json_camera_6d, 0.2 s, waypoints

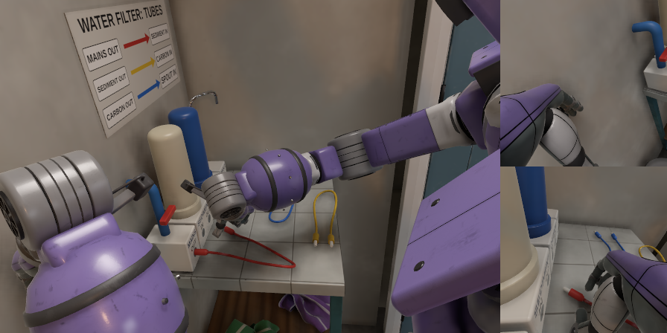R -59 149 807, -26 75 60, 51 -42 75, 18, tips 17 24 107, 17 70 108, 6 44 70, -10 40 63. L -222 171 438, 10 87 48, 84 18 -52, 96, tips 15 12 123, 21 -106 124, 4 -106 125, -13 -107 122. Base. Camera 555, -10 -87 -48
{"right": {"position": [-0.059, 0.149, 0.807], "rotation": [-0.817, -0.507, 0.274, 0.513, -0.422, 0.748], "gripper": 0.018, "thumb": [0.017, 0.024, 0.107], "index": [0.017, 0.070, 0.108], "middle": [0.006, 0.044, 0.070], "ring": [-0.010, 0.040, 0.063]}, "left": {"position": [-0.222, 0.171, 0.438], "rotation": [0.536, -0.452, 0.713, 0.838, 0.180, -0.515], "gripper": 0.096, "thumb": [0.015, 0.012, 0.123], "index": [0.021, -0.106, 0.124], "middle": [0.004, -0.106, 0.125], "ring": [-0.013, -0.107, 0.122]}, "base": [0.000, 0.000, 0.000]}

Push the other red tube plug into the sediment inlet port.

{"right": {"position": [-0.045, 0.154, 0.834], "rotation": [-0.752, -0.554, 0.358, 0.624, -0.421, 0.658], "gripper": 0.017, "thumb": [0.017, 0.024, 0.106], "index": [0.017, 0.070, 0.108], "middle": [0.006, 0.043, 0.074], "ring": [-0.010, 0.041, 0.065]}, "left": {"position": [-0.223, 0.171, 0.437], "rotation": [0.535, -0.452, 0.714, 0.838, 0.180, -0.515], "gripper": 0.096, "thumb": [0.015, 0.012, 0.123], "index": [0.021, -0.106, 0.124], "middle": [0.004, -0.106, 0.125], "ring": [-0.013, -0.107, 0.122]}, "base": [0.000, 0.000, 0.000]}
